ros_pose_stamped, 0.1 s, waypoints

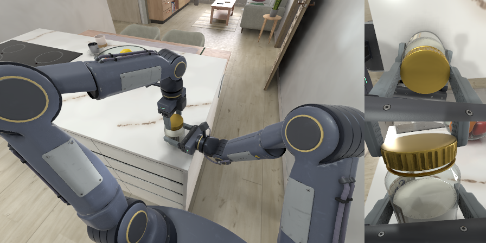R 411 206 56, 21 96 -17, 98 -21 0, 83. L 410 201 135, 0 0 -100, 99 -13 0, 69. Camera 45 29 578, 62 23 -75, 35 -94 0
right_pose: {position: {x: 0.4113, y: 0.2062, z: 0.0565}, orientation: {x: -0.597, y: -0.480, z: -0.500, w: 0.404}}
right_gripper: {position: 0.0825}
left_pose: {position: {x: 0.4101, y: 0.2010, z: 0.1348}, orientation: {x: 0.753, y: 0.658, z: 0.002, w: 0.001}}
left_gripper: {position: 0.0692}

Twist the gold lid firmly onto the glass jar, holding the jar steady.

right_pose: {position: {x: 0.4109, y: 0.2072, z: 0.0564}, orientation: {x: -0.598, y: -0.482, z: -0.499, w: 0.402}}
right_gripper: {position: 0.0661}
left_pose: {position: {x: 0.4096, y: 0.2003, z: 0.1322}, orientation: {x: 0.872, y: 0.490, z: -0.003, w: 0.000}}
left_gripper: {position: 0.0570}
